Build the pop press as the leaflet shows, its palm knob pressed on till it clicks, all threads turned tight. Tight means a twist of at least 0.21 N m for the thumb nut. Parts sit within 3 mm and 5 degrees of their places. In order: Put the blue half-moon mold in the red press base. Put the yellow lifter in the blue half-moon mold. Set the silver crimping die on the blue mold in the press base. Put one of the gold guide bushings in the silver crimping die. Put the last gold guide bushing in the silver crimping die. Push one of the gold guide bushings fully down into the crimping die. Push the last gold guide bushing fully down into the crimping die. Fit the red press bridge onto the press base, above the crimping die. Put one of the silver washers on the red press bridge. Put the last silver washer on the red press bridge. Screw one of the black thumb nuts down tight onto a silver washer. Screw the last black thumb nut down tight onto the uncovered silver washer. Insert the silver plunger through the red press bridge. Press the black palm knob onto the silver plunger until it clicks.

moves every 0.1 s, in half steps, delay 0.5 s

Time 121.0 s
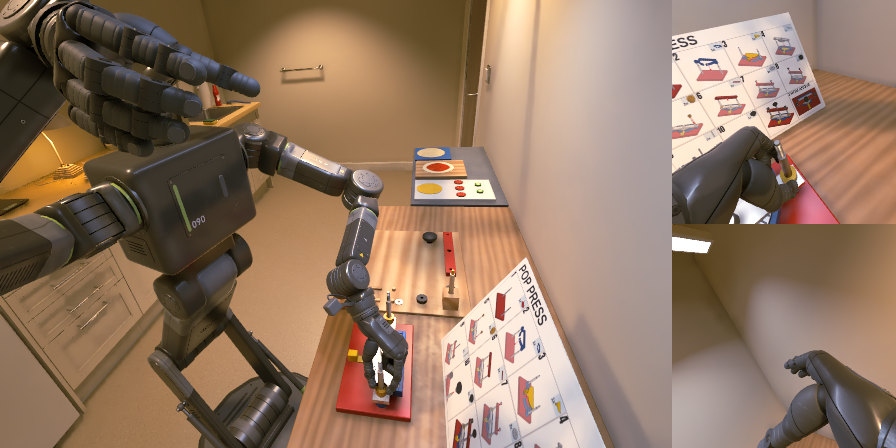C530 R477511320591539489496482402096t515488623i521606624m504606625r487607622l472604602e388547312 L506665367482591461411502546011t516472624i515437626m507455563r490458556l478459551e506607474

L500496502t500501500i500501500
Li500499500
L500492502t500501500i499499500
L500484502t500501500i500498500
L500476502t500503500i500498500
L500480502t500505500i500493499m500501504r500501504l500500502
L498490504t500503500i500495499l500501503
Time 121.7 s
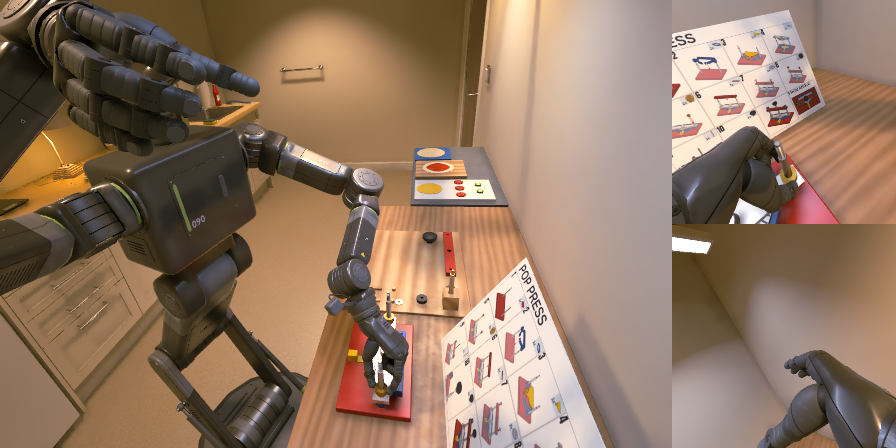C530 R477511320591539489496482402096t515488623i521606624m504606625r487607622l472604602e388547312 L506665367481591462411500546013t516473624i515436626m507455563r490458556l478459551e507606473

Lt499500500m500502507r501503504l501502506
Lm499500506r500501505
L500498502m499500506l500500503
Lt500493501i502503501r500499503
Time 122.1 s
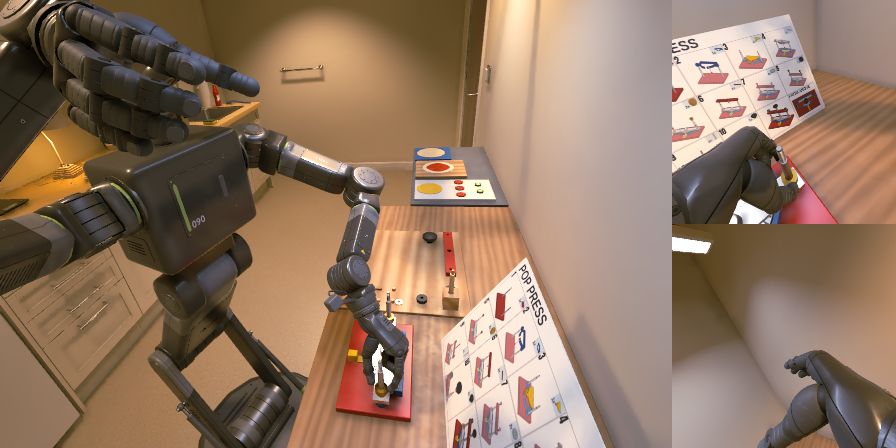C530 R477511320591539489496482402096t515488623i521606624m504606625r487607622l472604602e388547312 L506662366481591462411500546016t516476624i515434626m507455563r490458556l478459551e507605473

hold
Lt501492500i502503500
Lt501493499i502504500
Li502504500
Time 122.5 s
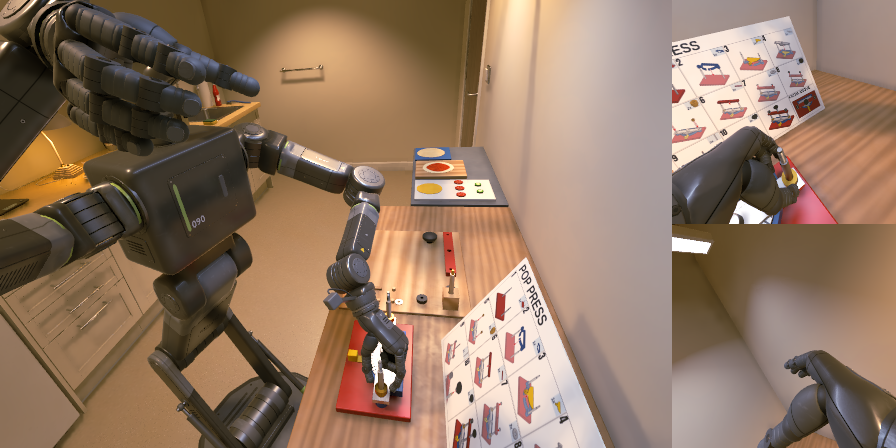C530 R477511320591539489496482402096t515488623i521606624m504606625r487607622l472604602e388547312 L506661367481591462411500546019t515477624i515429625m506457571r490461563l479461557e507605474

Li502504500
Lt500496500i502505500
Lt500493499i501505499
Lt500491499i501504500
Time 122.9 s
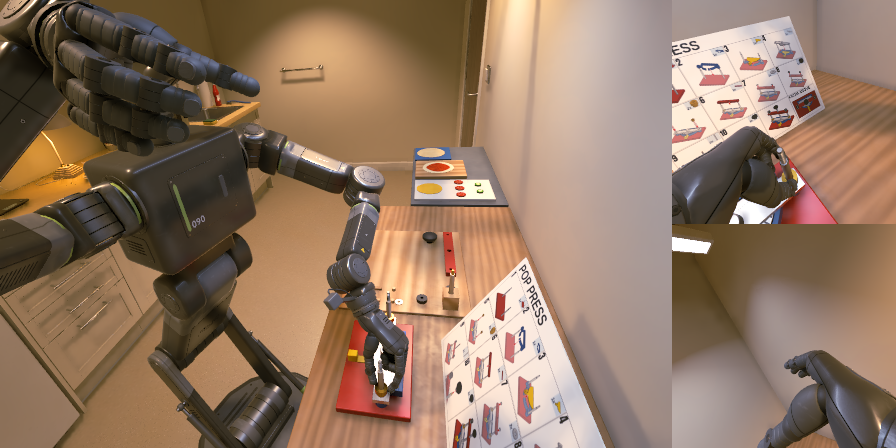C530 R477511320591539489496482402096t515488623i521606624m504606625r487607622l472604602e388547312 L506661367481591462411500546010t516469625i517432626m506457573r490460565l478460558e507605474

Lt500491498i501502500
hold
Lt499496498
Lt499499499
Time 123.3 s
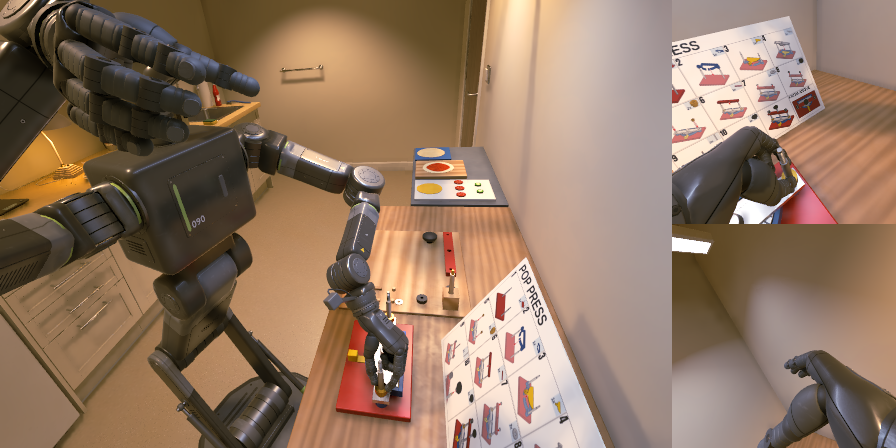C530 R477511320591539489496482402096t515488623i521606624m504606625r487607622l472604602e388547312 L506661367481591462411500546004t516466625i520438626m506457573r490460565l478460558e507605473

L504498502502500500500t499500499
L506500506510500508500t499500499
L506502508515500515500
L504504508512500512500
L500506504t500498500
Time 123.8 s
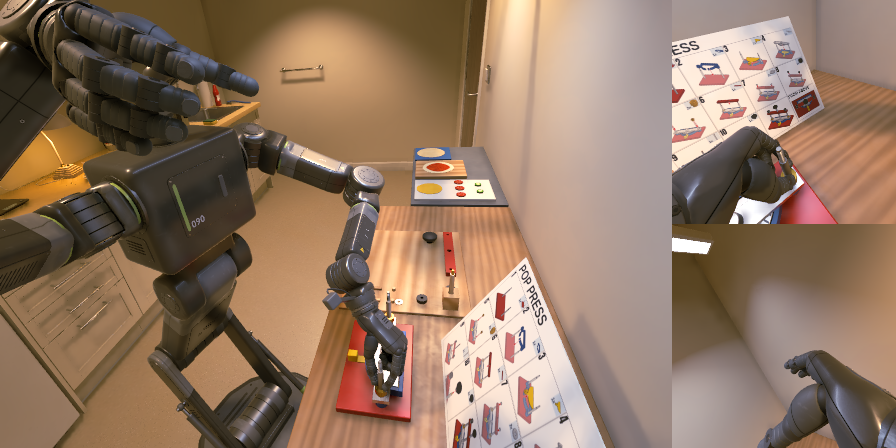C530 R477511320591539489496482402096t515488623i521606624m504606625r487607622l472604602e388547312 L505661367480591462411500546000t515464624i521441626m506457573r490460565l478460558e507605473

L496510502500500502500t500497500
L496510502t501499501i500499500
L496512502i499498500
L496516502i499497500
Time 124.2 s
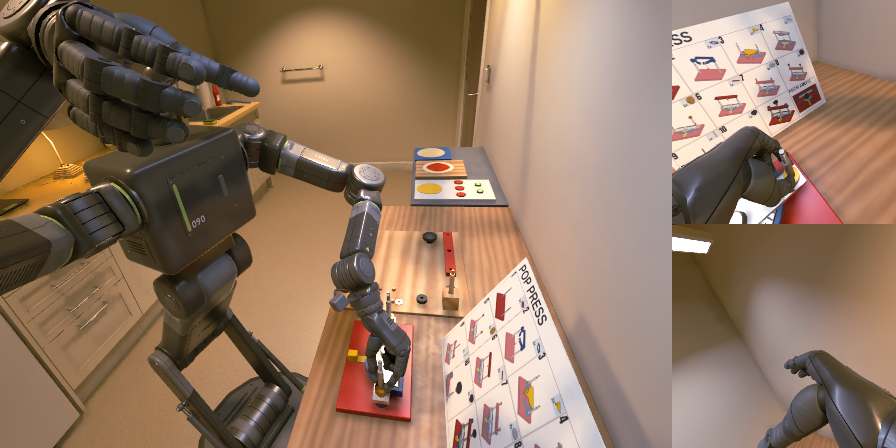C530 R478511320591539489496482402096t515488623i521606624m504606625r487607622l472604602e388547312 L506662367475592468411491546002t514465624i521441626m506457573r490460565l478460558e508603472

L496518500t501500501
L496520500504500502500t502501500
L496520500510500508500e499494482
L498520500513500515500i501498501e501488476
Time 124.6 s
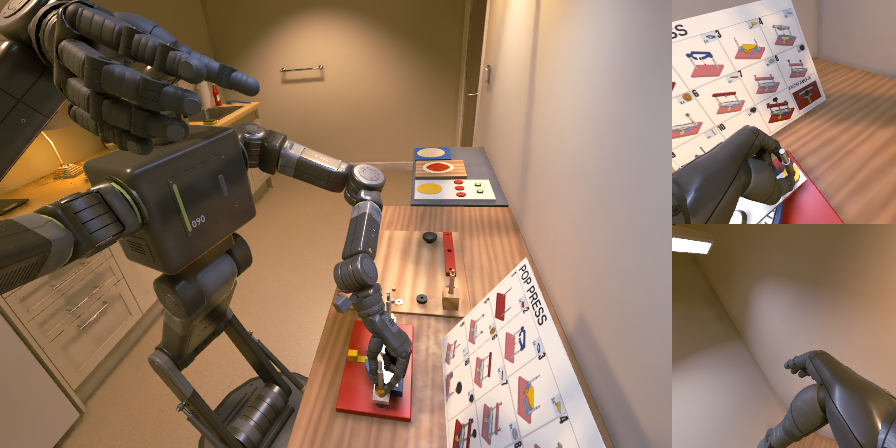C530 R477511320591539489496482402096t515488623i521606624m504606625r487607622l472604602e388547312 L506663368474591469411490545000t514464624i521441626m506457573r490460565l478460558e508603472

L496520502504500502500
L492520504490500488500t501499500
L488520506483500479500t501496499i500497501
L490520504487500485500t501494499
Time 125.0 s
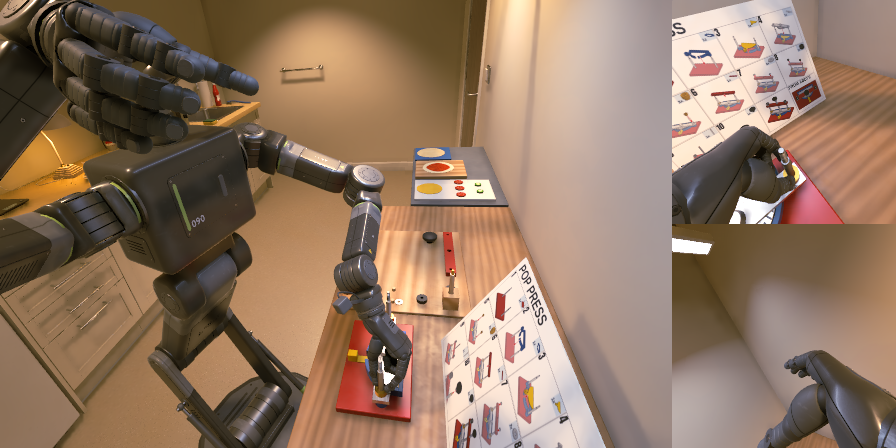C530 R477511320591539489496481402096t515488623i521606624m504606625r487607622l472604602e388547312 L506664367473591469412489545001t515465625i520440625m506457573r490460565l478460558e507603471

L494520502500500498500
L498518498512500510500
L500518498514500513500
L498518498
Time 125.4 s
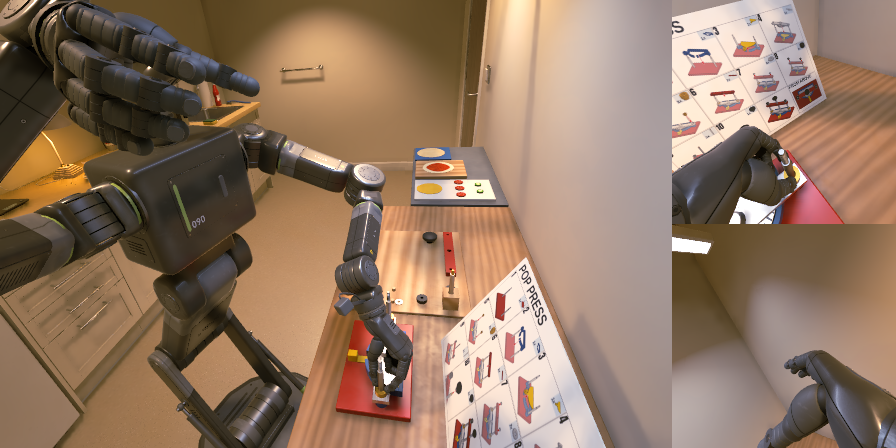C530 R477511320591539489496482402096t515488623i521606624m504606625r487607622l472604602e388547312 L507664367475591468411492545002t516466625i521442625m506457573r490460565l478460558e508602471

hold
hold
hold
L496522500510500510500e499494484
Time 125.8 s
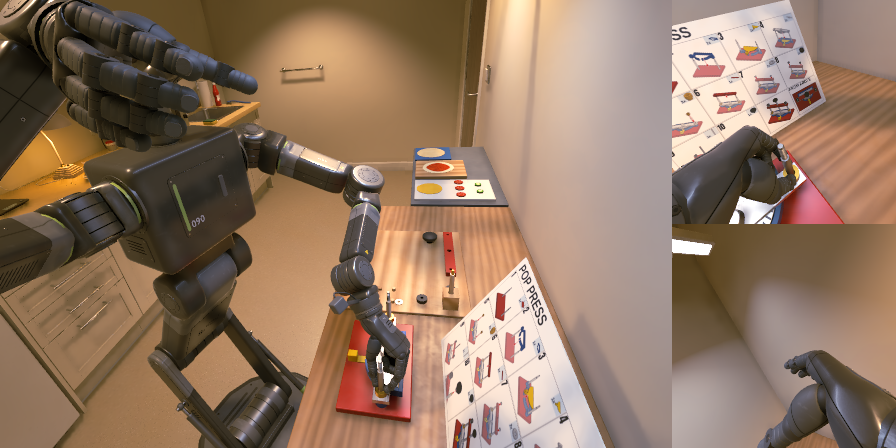C530 R477511321591539489496481402096t515488623i521606624m504606625r487607622l472604602e388547312 L506664368477591466411494546000t517464624i521440625m506457573r490460565l478460558e507604472

L496526500517500519500
L496526500521500521500
L494526502517500515500
L490526504502500500500i500498501
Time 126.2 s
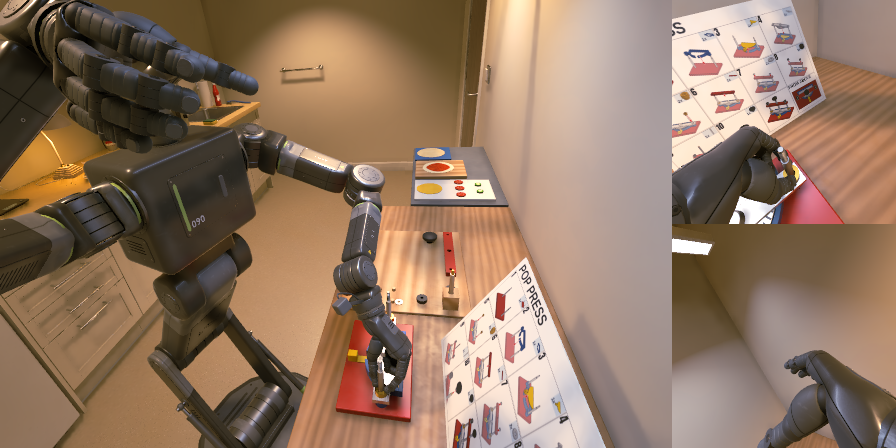C530 R477511320591539489496481402096t515488623i521606624m504606625r487607622l472604602e388547312 L506664367474591468411490545001t516465625i521440625m506457573r490460565l478460558e508603471

L488526508489500486500
L486526507479502475500
L488526508477502473500e491536530
L490524506479500477500i500499501
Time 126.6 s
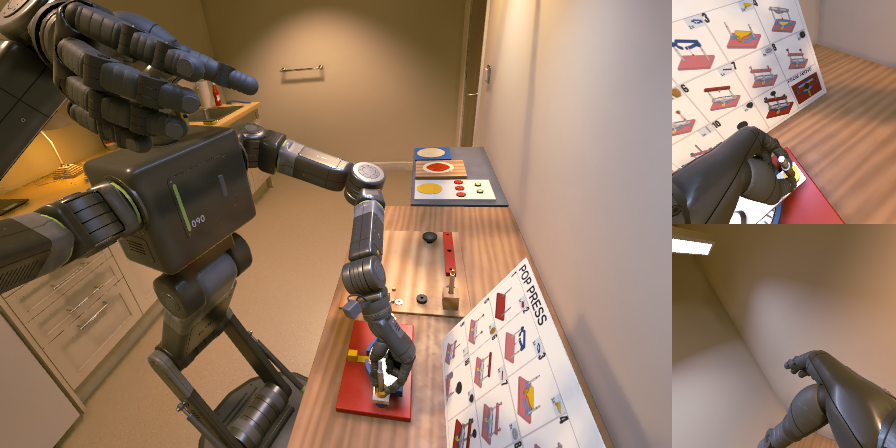C530 R477511320591539489496481402096t515488623i521606624m504606625r487607622l472604602e388547312 L507664367466591476413479544003t515467625i521441624m506457573r490460565l478460558e508600468

L494524502487500485500t499496499
L498522498502500502500
L500522496517500515500
L500520496517500517500t498499500
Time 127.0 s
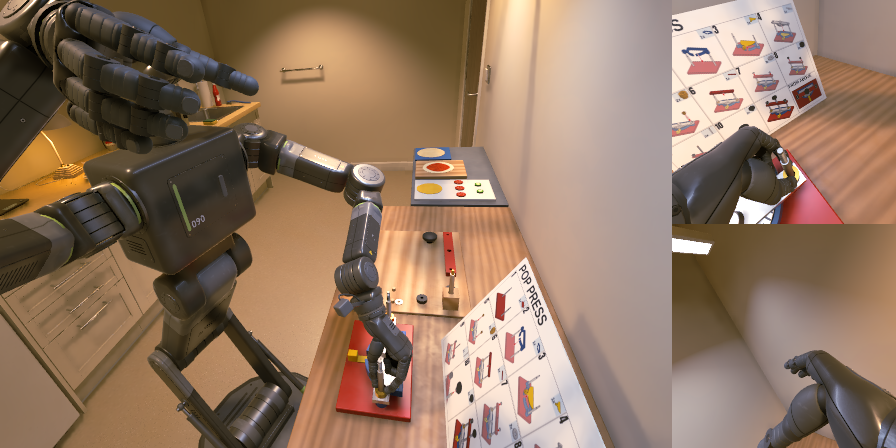C530 R477511320591539489496481402096t515488623i521606624m504606625r487607622l472604602e388547312 L506665367476591467411493546002t517466625i521441624m506457573r490460565l478460558e508602470

hold
L496522502
hold
hold
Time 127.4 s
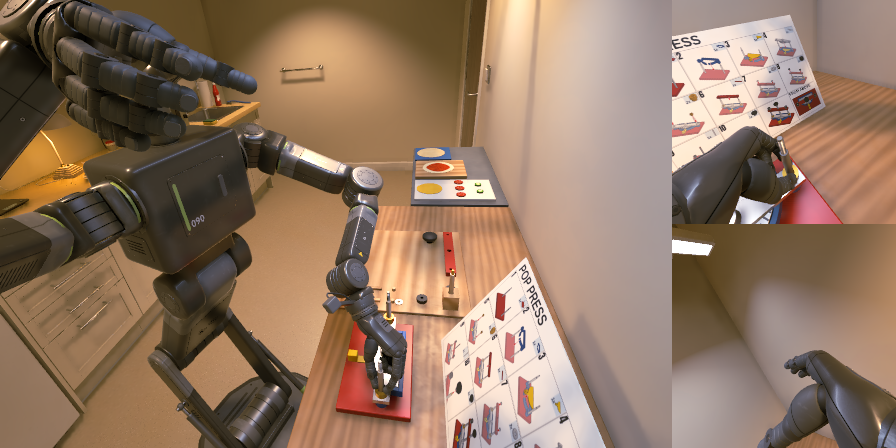C530 R477511321591539489496481402096t515488623i521606624m504606625r487607622l472604602e388547312 L506665367481590461411501546000t518463624i521440625m506457573r490460565l478460558e507606474

L498522502516500513500
L498524502521500521500
L498526504510500508500e499496484
L492526506492500488500e496518510
L490526510483500479500i500498501e491532522
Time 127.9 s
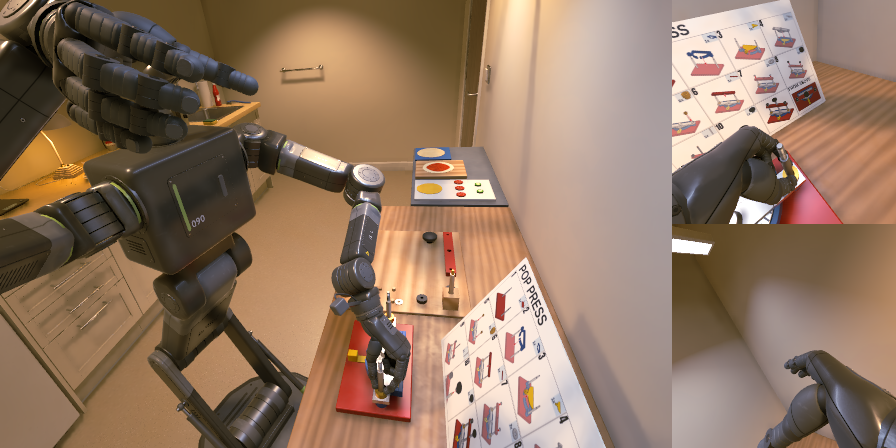C530 R477511320591539489496481402096t515488623i521606624m504606625r487607622l472604602e388547312 L506665367476591465411494546001t517465625i521441625m506457573r490460565l478460558e508603472

L490526508487500483500
L496526504500500498500t499497499
L500522500516500513500t498499500
L502514500515500515500
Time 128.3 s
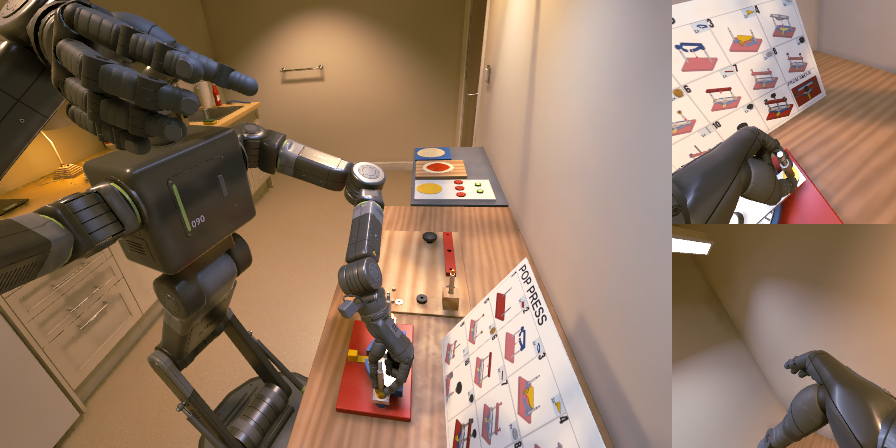C530 R477511320591539489496482402096t515488623i521606624m504606625r487607622l472604602e388547312 L507665367472591470412487545003t517468625i522443624m506457573r490460565l478460558e508600469

L500504504510500508500
L498498508t499496499
L500492508
Lt500497499
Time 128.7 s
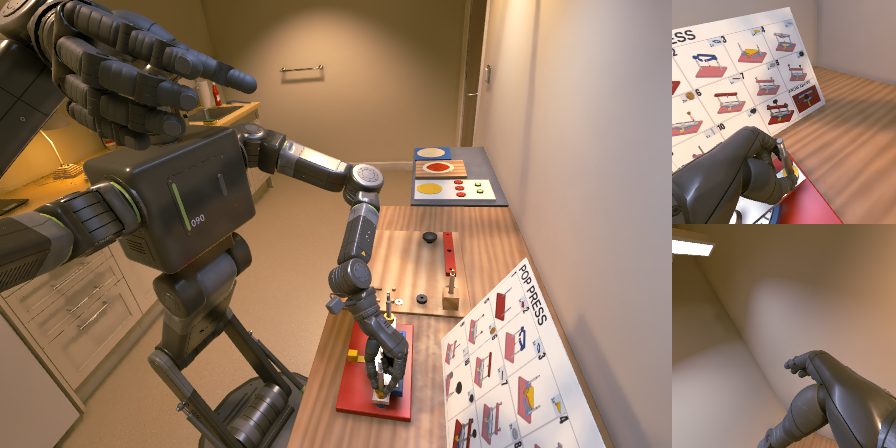C530 R477511321591539489496481402096t515488623i521606624m504606625r487607622l472604602e388547312 L506665367478591464411497546001t518465624i522441625m506457573r490460565l478460558e508603473

hold
Lt500498500
L498496502
Lt500498500
